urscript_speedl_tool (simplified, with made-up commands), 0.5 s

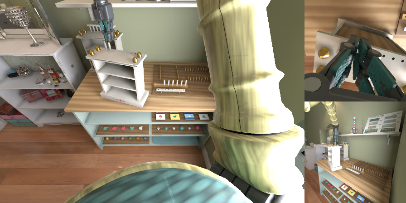R -235 246 716, 0 100 0, 95 0 -31, 4. Base. Camera 615, 0 73 69, 100 0 0

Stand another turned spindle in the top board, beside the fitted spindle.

speedl(in_tool([0.001, 0.000, 0.006, 0.00, 0.00, 0.00]), a=5)
rq_move(222)
set_base([0.000, 0.000, 0.000])
